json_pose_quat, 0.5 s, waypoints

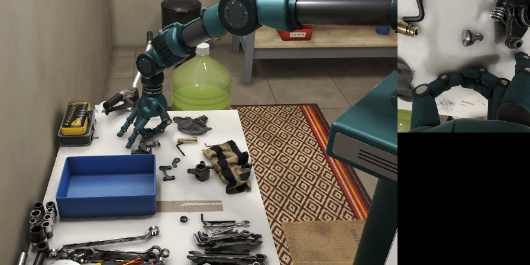R 757 105 2, 2 6 -100, 37 93 6, 0, tips 0 -11 127, 35 90 139, 12 7 130, -12 2 130, -35 93 137. Camera -142 942 824, 54 -64 -55, -76 -65 2
{"arm": {"position": [0.757, 0.105, 0.002], "rotation": [0.002, 0.190, 0.981, 0.029], "gripper": 0.000, "thumb": [0.000, -0.011, 0.127], "index": [0.035, 0.090, 0.139], "middle": [0.012, 0.007, 0.130], "ring": [-0.012, 0.002, 0.130], "little": [-0.035, 0.093, 0.137]}}

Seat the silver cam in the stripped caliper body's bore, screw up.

{"arm": {"position": [0.746, 0.106, 0.029], "rotation": [0.017, 0.330, 0.944, -0.005], "gripper": 0.031, "thumb": [0.000, -0.026, 0.129], "index": [0.035, 0.102, 0.129], "middle": [0.012, 0.024, 0.131], "ring": [-0.012, 0.023, 0.131], "little": [-0.035, 0.100, 0.131]}}
